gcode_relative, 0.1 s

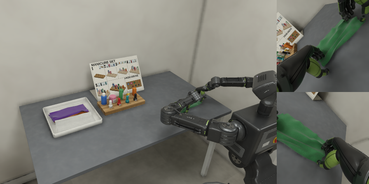R 588 -122 30, -1 0 -100, 98 18 -1, 44, tips 15 18 124, 21 77 125, 4 78 125, -13 76 122, -27 79 109. L 523 79 16, 3 0 -100, -100 8 -3, 46, tips 15 -16 124, 20 -77 125, 4 -77 125, -12 -77 121, -28 -80 109. Base. Camera -488 1033 967, 75 -42 -51, -46 -89 5

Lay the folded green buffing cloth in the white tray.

T1 G91 G1 X-5.8 Y-1.0 Z0.1 A0.0 B-0.5 C0.0 S45.1
T1 M100 (thumb) 0.0 -3.1 0.4
T1 M100 (index) 0.0 2.2 -0.2
T1 M100 (ring) 0.0 3.2 0.0
T1 M100 (little) 0.0 2.4 -0.2
T2 G91 G1 X0.0 Y0.0 Z0.0 A0.0 B0.0 C0.0 S46.8
